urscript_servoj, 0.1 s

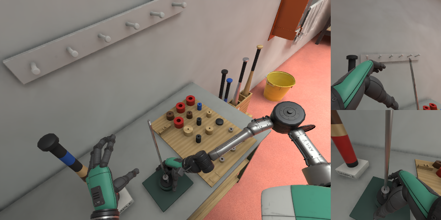R joints 119 34 -110 113 -126 43 -68, 540 64 66, -2 56 -83, 100 1 -2, 71, tips 15 -12 123, 15 105 124, 6 43 74, -10 41 65, -22 39 60. L joints 80 75 -32 125 69 -30 60, 541 162 412, 55 -71 -44, -66 -5 -75, 96, tips 15 12 123, 21 -106 124, 4 -106 125, -13 -107 122, -28 -104 102. Torso joints 145. Base. Camera 265 175 839, 57 -35 -75, -63 -77 -11
servoj([2.0796, 0.5886, -1.9116, 1.9751, -2.2051, 0.7531, -1.1948]) # right
rq_move(66) # right
set_thumb([0.015, -0.012, 0.123]) # right
set_index([0.015, 0.105, 0.124]) # right
set_middle([0.006, 0.043, 0.074]) # right
set_ring([-0.010, 0.041, 0.065]) # right
set_little([-0.022, 0.039, 0.060]) # right
servoj([1.3914, 1.3175, -0.5505, 2.1736, 1.2110, -0.5248, 1.0545]) # left
rq_move(0) # left
set_thumb([0.015, 0.012, 0.123]) # left
set_index([0.021, -0.106, 0.124]) # left
set_middle([0.004, -0.106, 0.125]) # left
set_ring([-0.013, -0.107, 0.122]) # left
set_little([-0.028, -0.104, 0.102]) # left
set_torso([0.145])
set_base([0.000, 0.000, 0.0000])

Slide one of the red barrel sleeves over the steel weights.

servoj([2.1191, 0.6469, -1.9370, 2.0070, -2.1713, 0.7279, -1.2295]) # right
rq_move(103) # right
set_thumb([0.015, -0.003, 0.124]) # right
set_index([0.015, 0.095, 0.125]) # right
set_ring([-0.010, 0.040, 0.066]) # right
set_little([-0.021, 0.039, 0.060]) # right
servoj([1.3925, 1.3158, -0.5504, 2.1748, 1.2081, -0.5274, 1.0568]) # left
set_base([0.000, 0.000, 0.0001])
